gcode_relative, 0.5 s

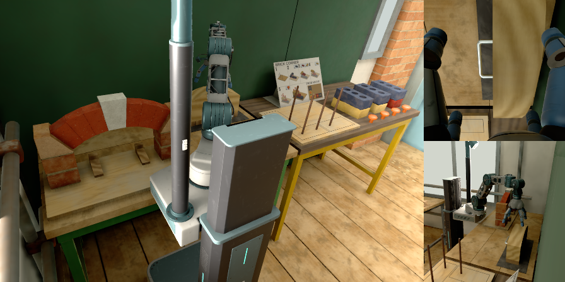R 579 -320 231, 1 0 -100, 70 -71 1, 160, tips 0 -94 157, 94 0 157, 0 93 158, -94 0 157. Base. Camera -624 424 783, 71 -45 -55, -50 -86 7

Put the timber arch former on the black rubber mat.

G91 G1 X-78.1 Y42.7 Z12.4
